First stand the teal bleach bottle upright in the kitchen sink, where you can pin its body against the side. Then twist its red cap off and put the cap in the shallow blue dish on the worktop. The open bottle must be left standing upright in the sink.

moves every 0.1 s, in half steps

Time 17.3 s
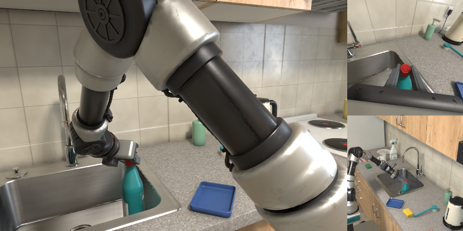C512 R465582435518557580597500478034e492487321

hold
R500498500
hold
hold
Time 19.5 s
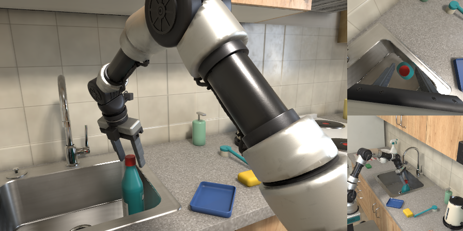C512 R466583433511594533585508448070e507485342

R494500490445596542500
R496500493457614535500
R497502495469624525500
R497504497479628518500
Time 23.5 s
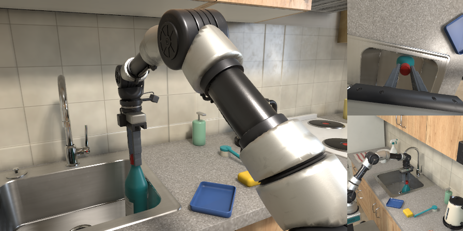C512 R468583432501600502555501416035e510493357

R482504489496356501500e526502521
R490504491496354501500
R495504495496356501500
R497504495496356499500
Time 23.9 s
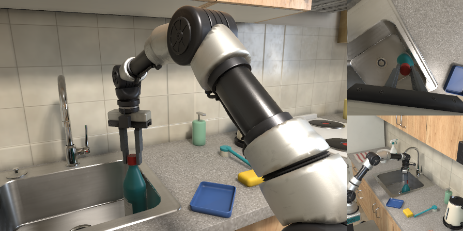C512 R466583431500600502599501485035e514493359

R499504496496356499500
R501504496497356497500
R502504499497358497500
R502504499497358497500
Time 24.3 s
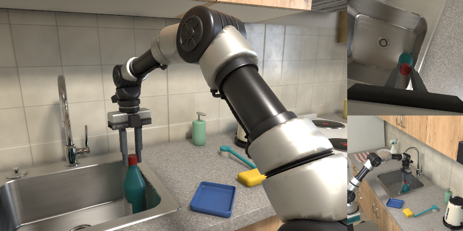C512 R466583431499600501578501562035e518493362

R502504500499358496500
R502504499501356496500
R502504499501356496500
R504504501501356496500
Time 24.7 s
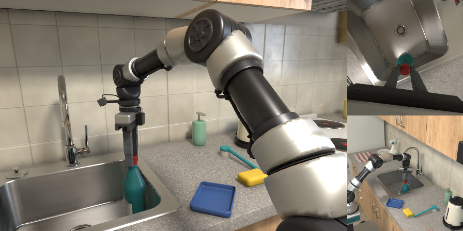C512 R466583431498600499507501600034e522495365

R503504503503358497500
R503504503503358497500
R503504505504358499500
R501502504504356499500
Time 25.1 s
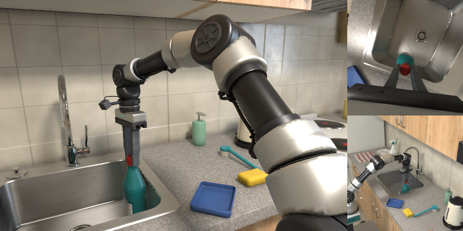C512 R466583430499600498432501573034e525497368

R501502504504356499500e524514518
R498502501504360501500
R500502502502380500500
R500500502500406500500
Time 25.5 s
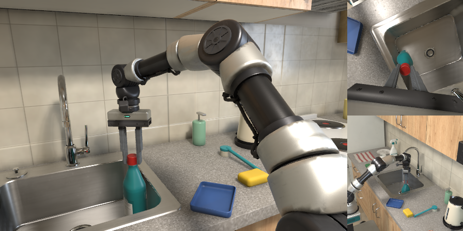C512 R466583431500600500400500505034e529499371

R500492500500442500500
R498486500
R498484500
hold
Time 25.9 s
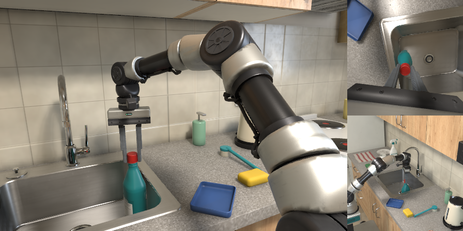C512 R466581431500600500401500487034e530499372

hold
hold
R500480500
R504460499
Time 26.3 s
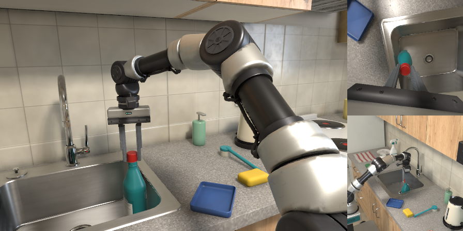C512 R466580431500600500401500487034e530499372

R525444490500504500500
R553444478500510500500
R585462463500518500500
R607482450500524500500
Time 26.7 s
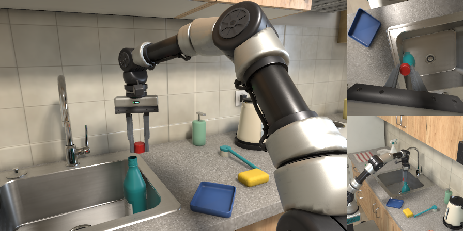C512 R475571427500600501400500493034e536492366

R618500444498526500500
R625506442498526500500
R625508442498526500500
R625508442498526500500
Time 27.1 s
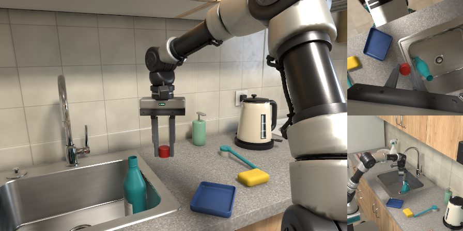C512 R496572417499600501400499508034e548480352

R625508442498526500500
R625510444498526500500
R623518443499526498500
R616532446499524498500
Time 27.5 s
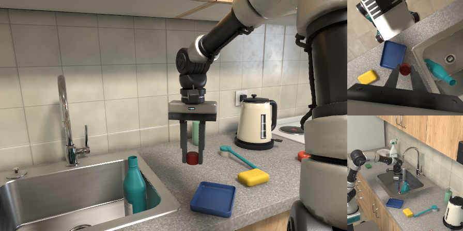C512 R516574408500600500403500523034e553472336

R597556456499520498500
R576576467500516500500
R546576478
R523562489
